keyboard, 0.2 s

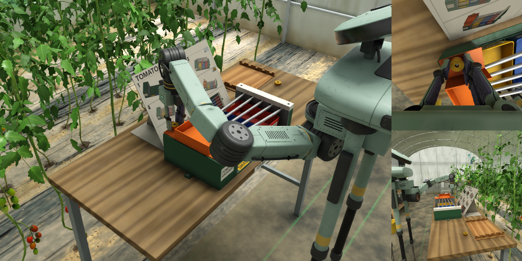R -71 814 1153, 0 100 0, 86 0 52, 28. Base. Camera 957, 0 59 81, 100 0 0

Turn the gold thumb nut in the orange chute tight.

> w1 e26 x6
